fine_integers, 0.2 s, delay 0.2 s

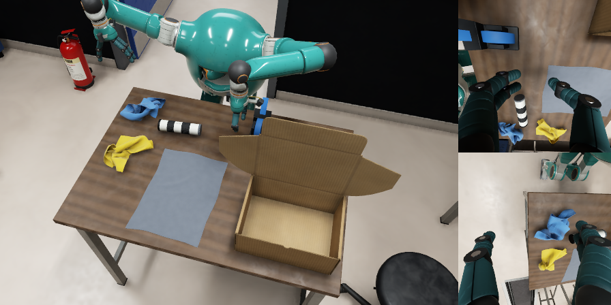R 275 -394 203, 5 17 -98, -7 98 17, 126, tips 0 -75 146, 12 74 147, -12 74 147. L 474 169 188, -1 1 -100, 100 0 -1, 44, tips 0 31 145, 12 -30 147, -12 -30 147. Base. Camera 1332 349 1184, -58 -14 -80, -25 97 1
27469,-39438,20309,-1027,30741,2627,12610,0,-7488,14559,1152,7362,14674,-1152,7362,14674,47377,16861,18841,-22177,-22104,-44,4391,0,3101,14502,1151,-3000,14682,-1151,-3000,14682,0,0,0

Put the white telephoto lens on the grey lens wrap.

28607,-39065,18473,-1882,30304,3982,12610,0,-7487,14559,1151,7360,14675,-1152,7360,14675,47370,16855,18837,-22175,-22101,-47,4370,0,3133,14508,1151,-2988,14689,-1152,-2988,14688,3,8,0
